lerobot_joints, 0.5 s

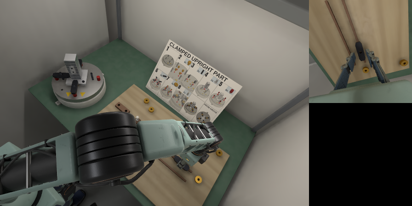R joints 45 51 16 84 -17 48 -110, 501 -328 67, 0 0 -100, 100 -5 0, 41. Torso joints 441. Base. Camera 203 -291 821, 48 27 -83, 64 -76 12
{"j1.pos": 45.3, "j2.pos": 50.8, "j3.pos": 16.0, "j4.pos": 83.6, "j5.pos": -16.9, "j6.pos": 48.1, "j7.pos": -110.4, "grip.pos": 30, "t1.pos": 440.7, "forward.pos": 0.0, "left.pos": 0.0, "turn_left.pos": 0.0}

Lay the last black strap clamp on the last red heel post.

{"j1.pos": 44.8, "j2.pos": 52.3, "j3.pos": 15.6, "j4.pos": 83.7, "j5.pos": -17.3, "j6.pos": 46.5, "j7.pos": -109.9, "grip.pos": 30, "t1.pos": 440.7, "forward.pos": 0.1, "left.pos": 0.0, "turn_left.pos": 0.0}
